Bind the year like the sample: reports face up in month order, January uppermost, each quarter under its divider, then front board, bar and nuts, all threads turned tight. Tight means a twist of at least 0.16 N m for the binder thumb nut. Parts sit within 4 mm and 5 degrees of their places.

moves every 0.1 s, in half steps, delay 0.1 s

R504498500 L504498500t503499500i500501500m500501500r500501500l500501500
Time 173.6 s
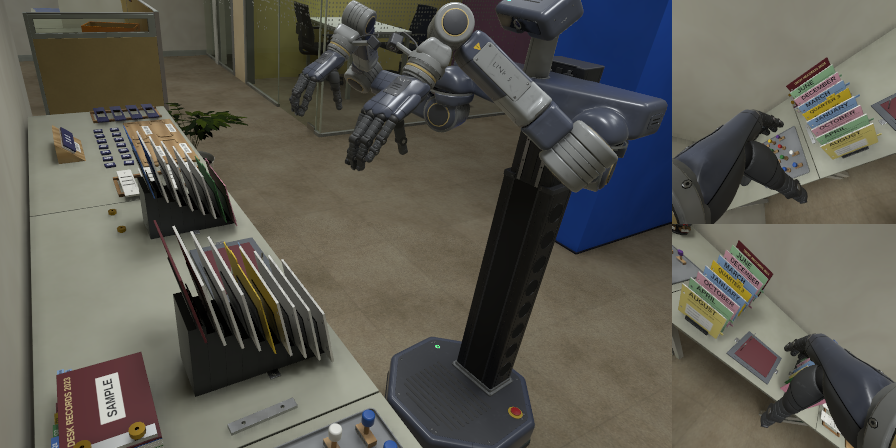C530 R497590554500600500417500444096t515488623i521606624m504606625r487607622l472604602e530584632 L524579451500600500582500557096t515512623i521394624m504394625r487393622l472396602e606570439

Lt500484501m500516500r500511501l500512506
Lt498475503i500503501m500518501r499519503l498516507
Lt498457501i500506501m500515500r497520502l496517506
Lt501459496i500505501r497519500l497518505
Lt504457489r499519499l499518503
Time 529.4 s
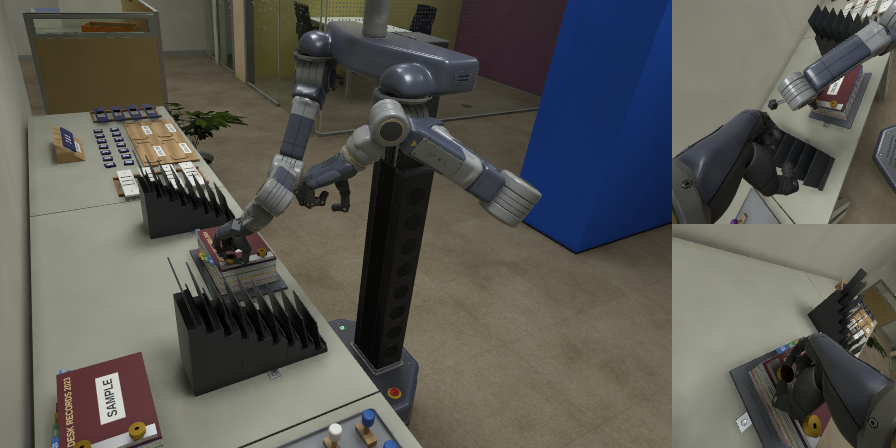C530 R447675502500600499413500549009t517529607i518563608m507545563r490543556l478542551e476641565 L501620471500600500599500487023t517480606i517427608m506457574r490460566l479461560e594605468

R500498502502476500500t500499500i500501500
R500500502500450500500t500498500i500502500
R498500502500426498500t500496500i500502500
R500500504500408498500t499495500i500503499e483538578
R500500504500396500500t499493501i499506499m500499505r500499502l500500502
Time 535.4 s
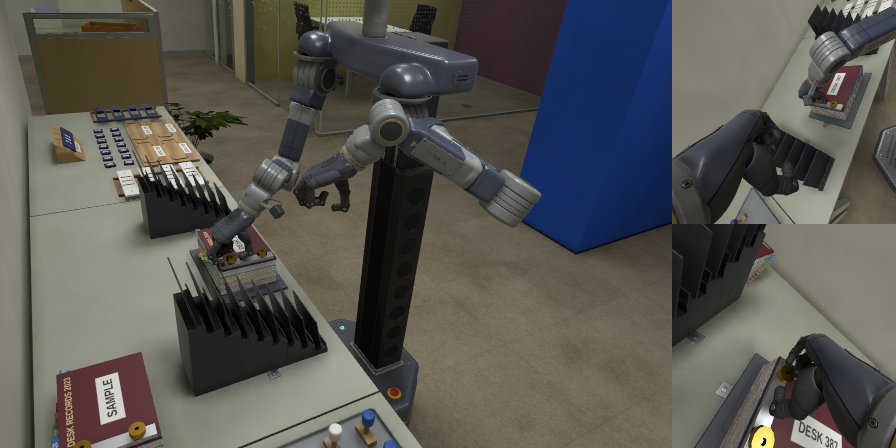C530 R447675502501600501418501442022t517520607i517572608m507544568r490541560l478540554e472653591 L501620471500600500599500487023t517480606i517427608m506457574r490460566l479461560e594605468

R500500500498394500500l501499504
R498500500500392500500
R498498500500390500500m500500501r500500502
R500498502500390498500r500501501
R502500502500390498500r500501501l500500501
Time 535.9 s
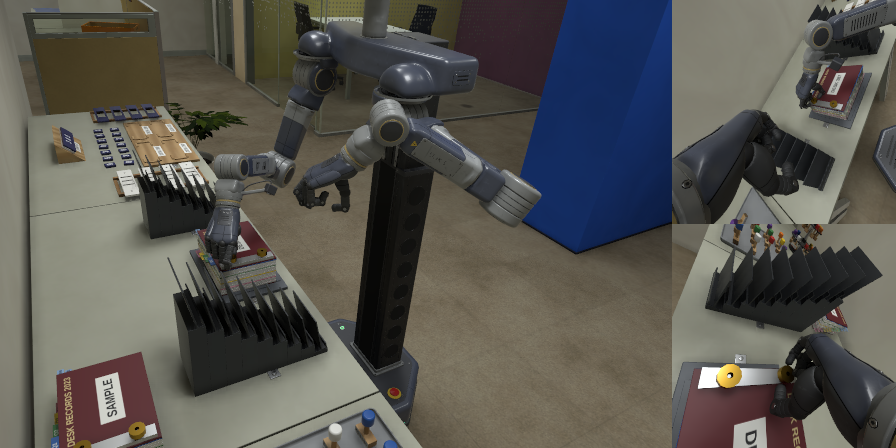C530 R447675501499600501506501400020t517522607i517571608m507544573r490539565l479539559e465651595 L501620471500600500599500487023t517480606i517427608m506457574r490460566l479461560e595605468

R502498502500388498500r500501501
R502496502500388498500
R502496502500390498500
R502496502500420498500
R502496502498464498500
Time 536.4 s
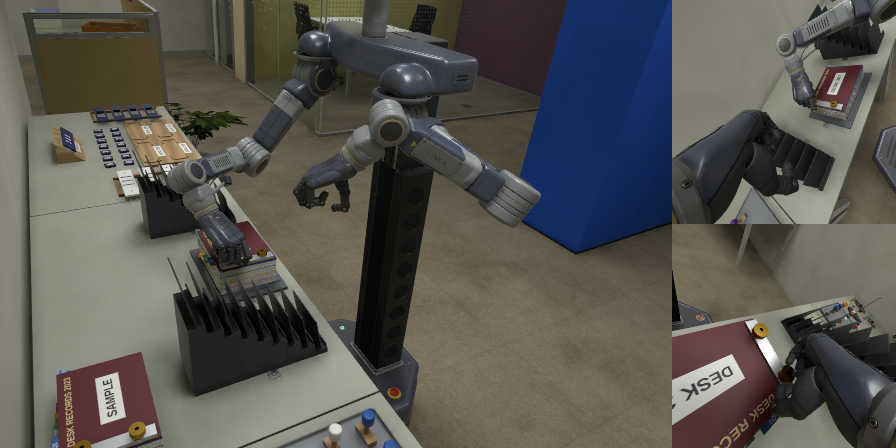C530 R447676501500600500590501456020t517522607i517571608m507544574r490540566l478539560e448636580 L501620471500600500599500487023t517480606i517427608m506457574r490460566l479461560e595605468

hold
hold
hold
hold
R500500502500504502500t501505500i501495500
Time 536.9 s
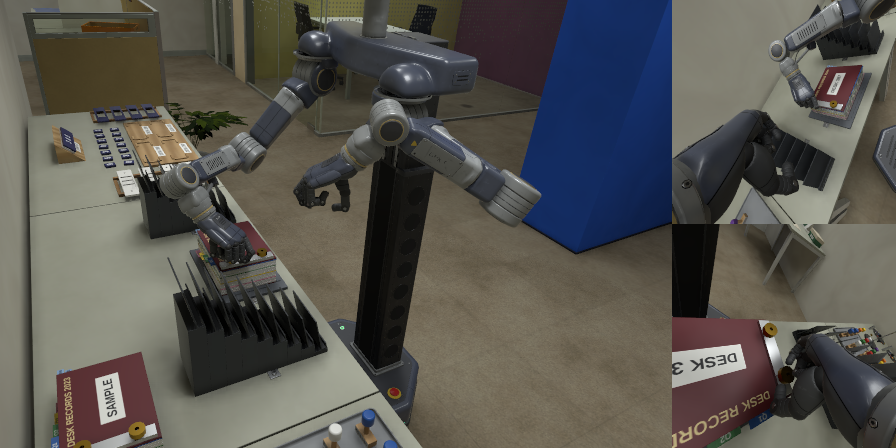C530 R447675501500600500596499470020t517522607i517571608m507544574r490540566l478539560e447632576 L501620471500600500599500487023t517480606i517427608m506457574r490460566l479461560e595605468

R500500502500508502500
R500500502500512500500i500495500
R500498502500514500500i500495500
R500498504500520500500t500501500i500495500
R500498504500528500500t500502500i500498500
